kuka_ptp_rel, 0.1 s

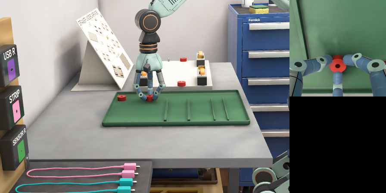R joints -22 37 82 -6 49 48, 517 215 784, 1 0 -100, 92 -39 1, 23, tips 0 -19 145, 17 10 145, -17 10 146. Torso joints 159. Base. Camera 217 1754 1238, 19 -94 -28, -98 -19 -4

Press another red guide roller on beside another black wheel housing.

PTP_REL {A1 1.83, A2 -2.22, A3 2.24, A4 0.47, A5 -0.15, A6 -2.10}
GRIP(8.5)
